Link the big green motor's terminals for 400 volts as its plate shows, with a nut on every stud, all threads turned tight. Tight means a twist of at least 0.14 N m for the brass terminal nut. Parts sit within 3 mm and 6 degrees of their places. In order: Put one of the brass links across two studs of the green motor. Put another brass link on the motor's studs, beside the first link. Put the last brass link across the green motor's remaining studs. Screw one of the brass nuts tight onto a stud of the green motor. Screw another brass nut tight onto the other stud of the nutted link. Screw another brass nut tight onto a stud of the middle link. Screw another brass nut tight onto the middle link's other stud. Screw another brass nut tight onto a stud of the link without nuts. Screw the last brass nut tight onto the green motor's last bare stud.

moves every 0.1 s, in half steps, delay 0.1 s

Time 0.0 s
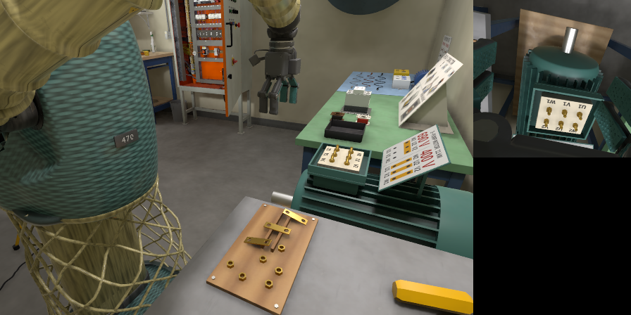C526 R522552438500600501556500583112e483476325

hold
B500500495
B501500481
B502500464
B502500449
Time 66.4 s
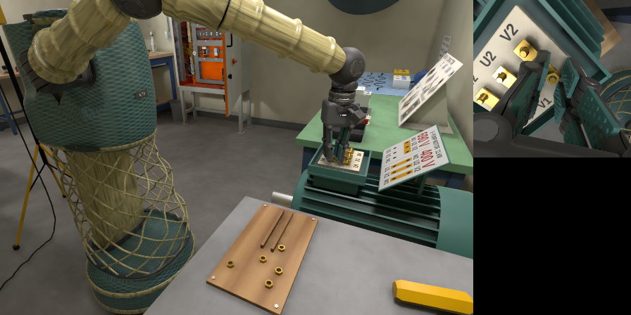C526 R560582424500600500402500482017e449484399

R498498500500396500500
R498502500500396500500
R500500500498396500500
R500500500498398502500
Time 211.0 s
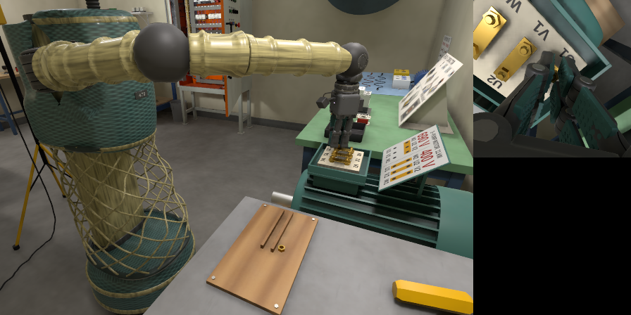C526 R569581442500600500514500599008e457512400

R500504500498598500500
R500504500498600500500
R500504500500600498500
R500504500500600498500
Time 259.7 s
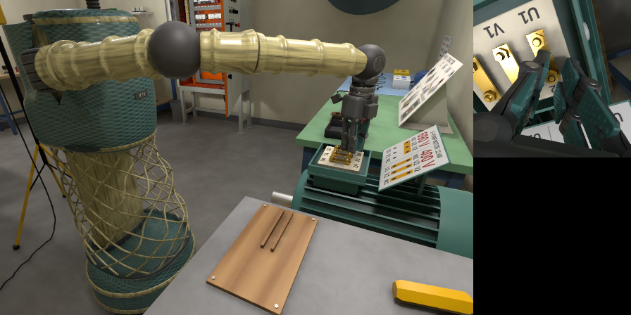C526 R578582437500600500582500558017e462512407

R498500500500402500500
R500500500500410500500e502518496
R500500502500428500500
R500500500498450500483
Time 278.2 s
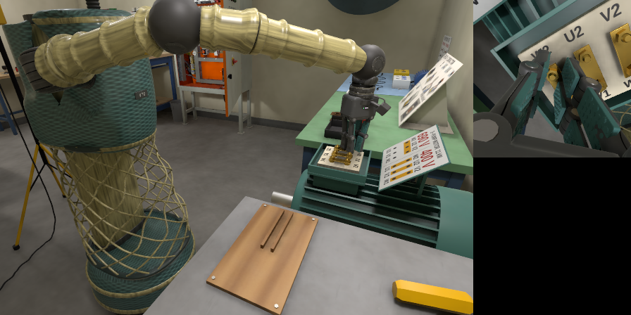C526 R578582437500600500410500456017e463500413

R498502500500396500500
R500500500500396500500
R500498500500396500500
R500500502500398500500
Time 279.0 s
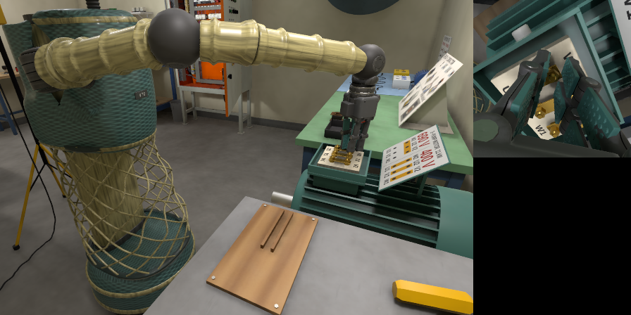C526 R578582437500600500545500411017e463507409

R498500500500402500500
R498500500500402500500
R500500500500400500500
R500500500500400500500
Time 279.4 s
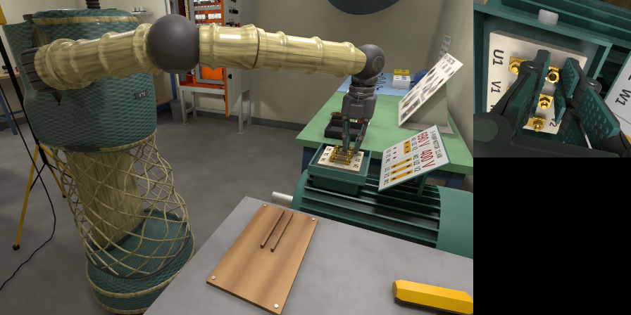C526 R578582437500600500594500467017e462509408

R500500500500402502500
R500500502500402502500
R500500502500402500500
R500498500500402500500
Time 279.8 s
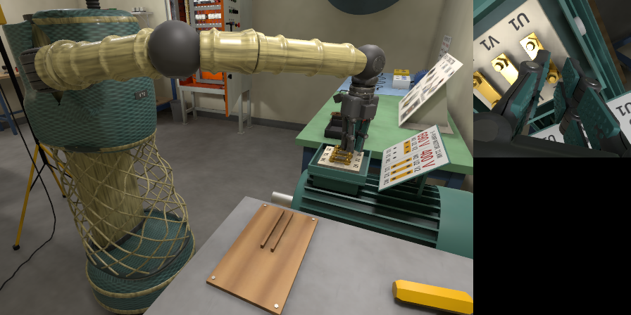C526 R578582437500600500592500540017e462512407

R500498500500400500500
R500500502500400500500
R500500502500410500500e502520496
R500500500500428500500
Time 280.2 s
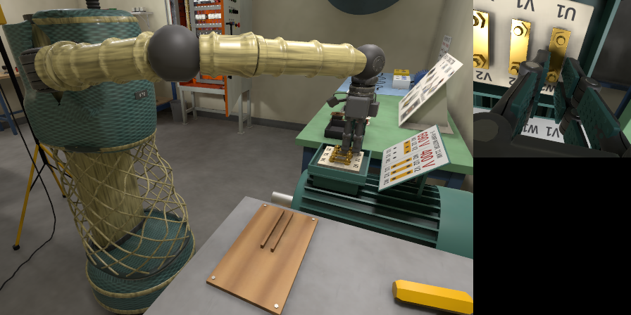C526 R578581437500600500541499591017e462514406

R500500500498450500500
R500500502498478500500
R500500502
hold
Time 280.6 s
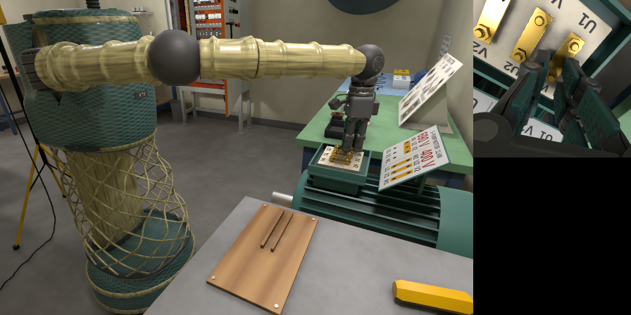C526 R578582437500600500519500598017e462515406

R500500498500500500483
hold
hold
hold
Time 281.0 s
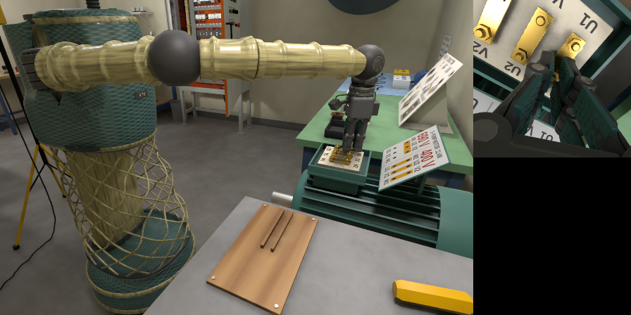C526 R578582437500600500519500598008e462515406

hold
hold
R500498502500544500500
R500498502500586500500
R500498502500600500500
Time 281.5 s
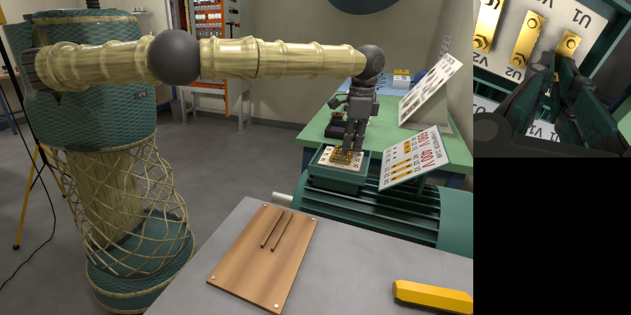C526 R578582437500600500550500587008e462515407

R500498502500600500500
R500498500500600498500
R500498500500600498500
R500498500500602498500
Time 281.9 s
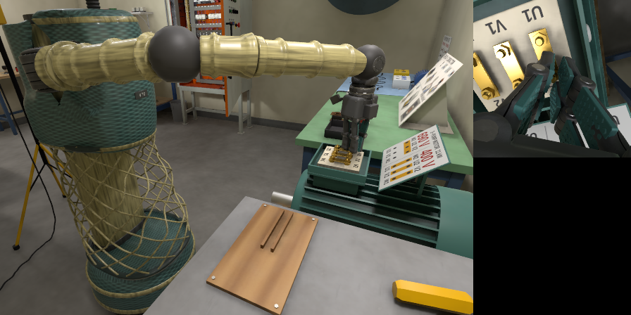C526 R578582437500600500596500528008e462513407

R500498502500602500500
R500498502500600500500
R500498502500600498500
R500498500500602498500
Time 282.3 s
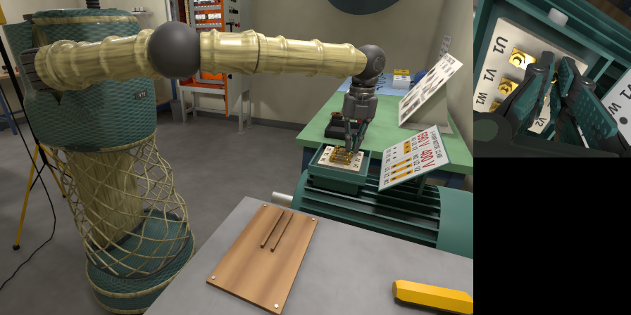C526 R578582437500600500588500452008e462511408

R500498500500600498500
R500498500500600500500
R500498500500600500500
R500498502500602498500
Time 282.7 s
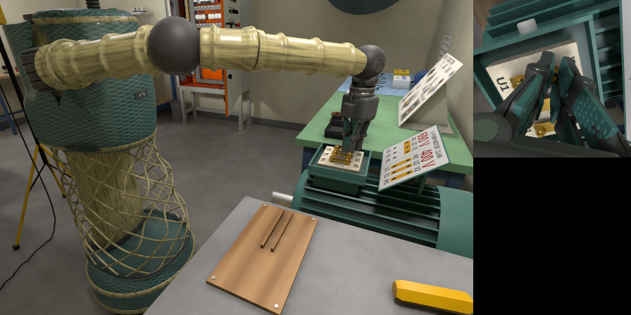C526 R578582437500600500538500408008e462509408

R500498502498602498500
R500498500500602500500
R500498500500600500500
R500498500500600500500
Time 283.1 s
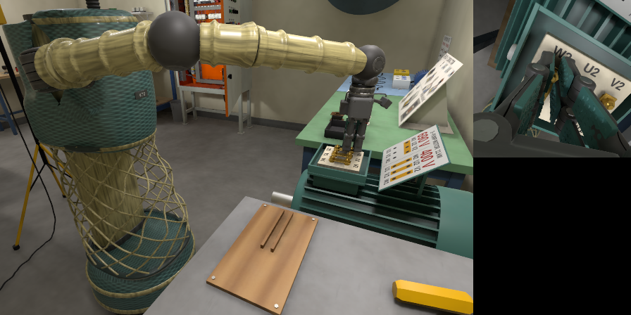C526 R578582437500600500463500407008e462507409

R500498500500602498500
R500498500498602498500
R500498500498600500500
R500498502500600500500
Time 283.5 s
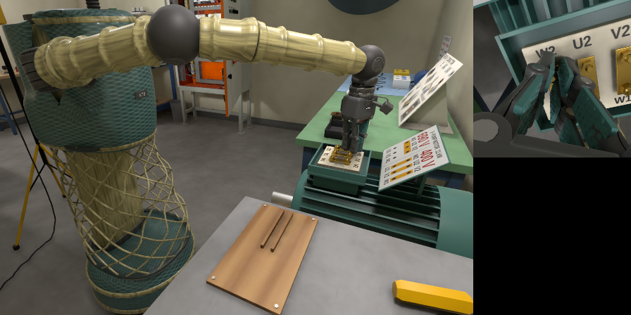C526 R578582437500600500405500469008e463503411

R500498502500602500500
R500498500500602498500
R500498500500588500500
R500498500500566500500
